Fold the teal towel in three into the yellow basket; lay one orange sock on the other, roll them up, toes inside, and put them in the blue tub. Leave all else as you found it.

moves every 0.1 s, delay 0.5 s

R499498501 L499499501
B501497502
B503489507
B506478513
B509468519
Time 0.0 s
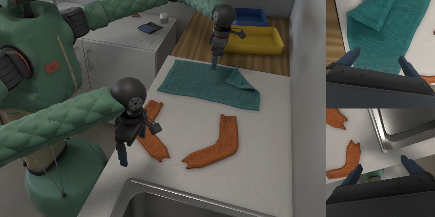C541 R480671398500600500462500407110e364633350 L562678532500600500462500408110e512639648

B512459525
B515452529
B517446533
B518443535
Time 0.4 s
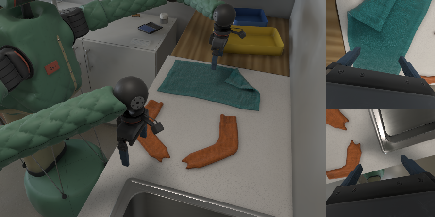C541 R483670397500600500464500407110e367633346 L562678533500600500464500407110e510639646

B518442536
B518440537
B517443535
B516448531
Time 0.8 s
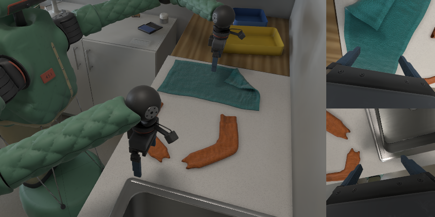C541 R493671387500600500472500404110e383633327 L560678529500600500472500404110e499639638

B514455527
B511464522
R499498503 B507475516
B504485510
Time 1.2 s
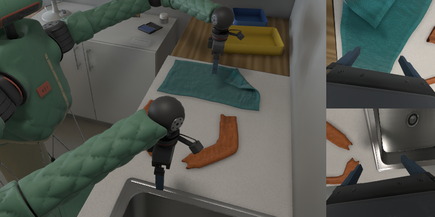C541 R507671377500600500482500402110e403633306 L559678525500600500482500402110e486639628

hold
hold
hold
hold
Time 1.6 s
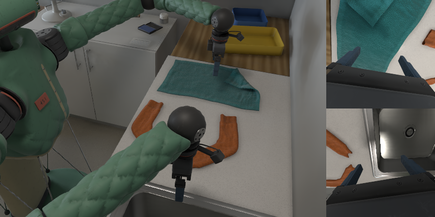C541 R516671371500600500489500401110e418633294 L558678522500600500489500401110e478639621

hold
hold
hold
hold
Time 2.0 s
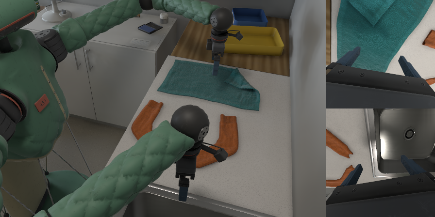C541 R517671372500600500490500401110e419633293 L558677523500600500490500401110e478639620

R506500511500504500497 L500500502500501500497
R514502522500509500491 L502501502500502500494
R523504535500514500500 L504502503500503500500
R529505543500518500494e546489530 L505502503500503500495
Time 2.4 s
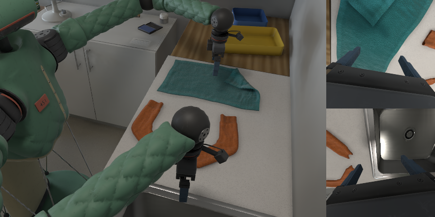C541 R517671371500600500490500401110e419633293 L558678523500600500489500401110e478639620

R531505547500519500500e548488534 L505502503500504500500
R531504547499520499494e548490537 L505501503500504500494
R532504548500520499500e548492540 L505501504500505500500
R531504547500520499494 L506502504499505500493
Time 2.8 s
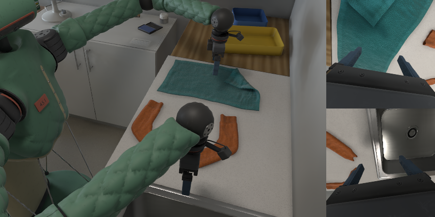C541 R523672379500600500477500403101e428631298 L559678523500600500487500401104e478640620

R531505547500520499500 L507503504499506499500
R532506547500520500495 L509504504500507499492
R532506546500520500500e541498547 L510504504500507500500
R532505546500519499494e538498548 L510504504500507500491
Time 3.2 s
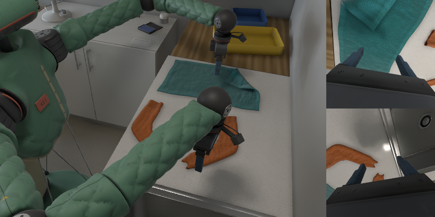C541 R537675399499600500450499413089e446626312 L562680525499600501481500402092e479640619

R531504545500519499500e536501549 L509503504500507499500
R531505546501520499494e536503552 L510503504500507499493
R532505546501520499500 L510504504500507500500
R532505546500520499494 L509504503501507500493
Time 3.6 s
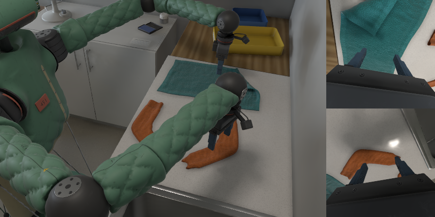C541 R552678420499600499426499432078e463623329 L566682527499600500471500404077e480642618

R532506546500520499500 L509503503501507500500
R531505545500520499494 L508502503500506500495
R532505546500520499500 L507502502500506499500
R532505546500520499494e524512569 L506502502500505499495
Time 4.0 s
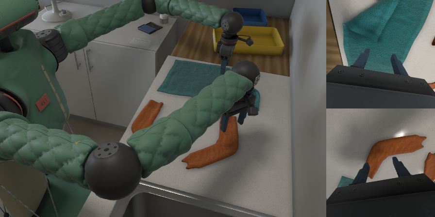C541 R568681442499600500408499460060e476622349 L572685529500600500460500408054e481643617

R532505545500520499500 L505501502500504500500
R531504544500519499495 L504500502500504500497
R530505543500519499500 L504500500500504500500
R528504540500518499497 L503500500500503499500
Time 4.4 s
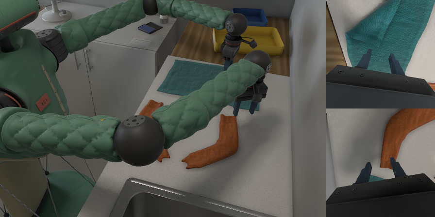C541 R580684460499600500401499485054e487624373 L575686530500600500453500412049e482644616

R522503532500514499500 L502500500500502499500
R514502521500510499500 L501499500500501500500
R507499510 L500498498500501500500
L499498498
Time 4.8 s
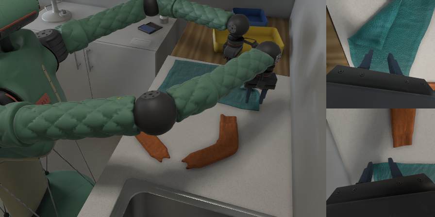C541 R596687482499600500402499518040e494629401 L578688532500600500447500415041e483645615

R499498497500500499500
hold
hold
hold
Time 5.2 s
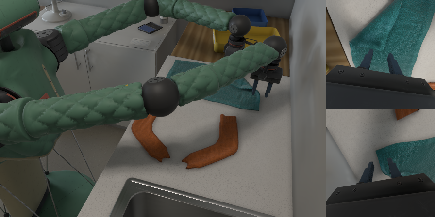C541 R602688491499600500405499530040e496633419 L579688532500600500445500416041e483645615

L499498499
L498497498
hold
hold
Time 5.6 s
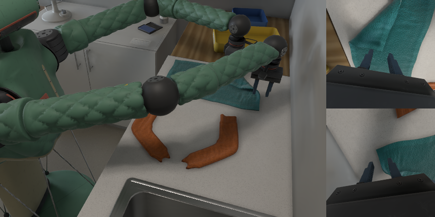C541 R603688490500600500405500530040e496633420 L579688532500600500445500416041e483645615

hold
hold
R497507499 L499506499
R497516498 L499514499500501500500e506508494
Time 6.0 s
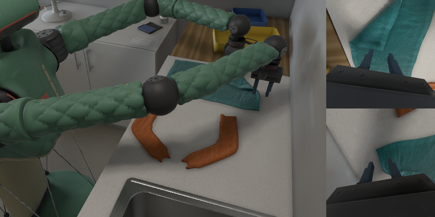C541 R603688490500600500405500530040e496633419 L579688532500600500445500416041e483645615

R497522498 L499520498500502500500e505509495
R498522499500499500500 L499520498500502500500
R497519499 L499519499
R497514499 L499513500500501500500
R498511498 L498510499
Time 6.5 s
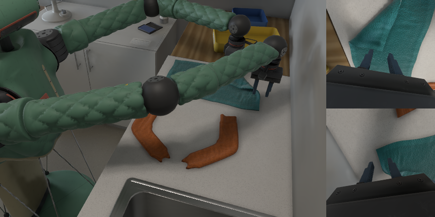C541 R602692490500600500405500530040e496635418 L579691532500600500445500417041e483646615

R498510499 L498509499
R498509499 L499509499
R498508499 L499508499
R498504499 L499504499
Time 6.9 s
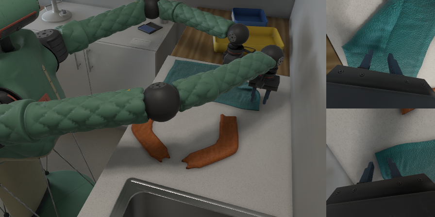C541 R602701490500600499404500529040e497639417 L579700532500600499443499418041e483649615

hold
hold
hold
R498500499500500500492 L500499500500500500490
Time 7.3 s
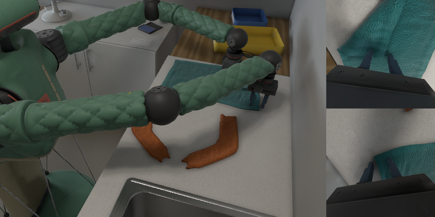C541 R602705490500600499404500529040e497641417 L579704532500600500443500418041e483652616

R496500500500500499484 L500499501500500500482
R495500500 L501499501
R496500499500500500492 L501499501500500500493
R496500500 L501499502
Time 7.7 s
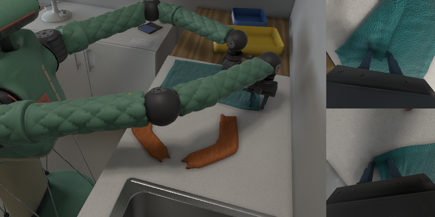C541 R602705490500600500404500529040e497642417 L579705532500600500443500418041e483652616

R496500500500500500494 L500499502500500500493
R495500500 L500499502
R495500500500500500495 L500498501500500500494
R495499500500500500495 L500498502500500500494
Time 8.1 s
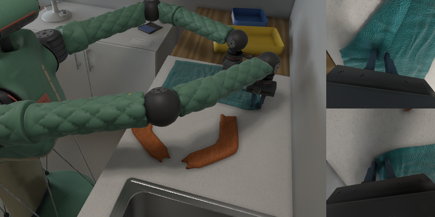C541 R601705490500600499404500529016e497641416 L580705532500600500443500418016e483652615

R496499500 L500499502
hold
hold
L499499499500500500490
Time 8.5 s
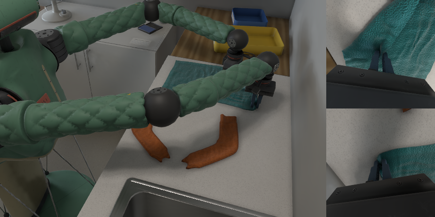C541 R600705491500600499404500529005e497641415 L580704533500600500443500418004e483652616

hold
L500498499500501500500
L507492501500508500500
R498500499 L514485504500516500500e510496486
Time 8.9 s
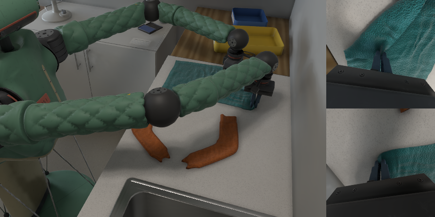C541 R599705491500600499404500529005e497640415 L581705534500600500443500418004e483652616

L520479506501521499500
L522476506501524499500
L524476507500526500500
L524480507500526500500
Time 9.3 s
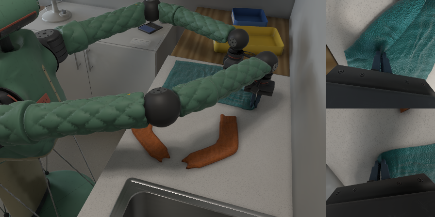C541 R599705491500600499404500529005e497640415 L583703535500600499436499423004e484652615

L523485509500527499500e515498478
L522491508501526499500e515499477
L522498509501526499500e513502478
L521504509500526499500
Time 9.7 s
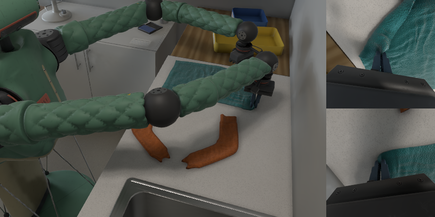C541 R599705491500600499404500529005e497640414 L592695537499600499416499446004e487648610

L521507510500526499500
L521508511500526499500
L519508509500525500500
L515506508501520500500
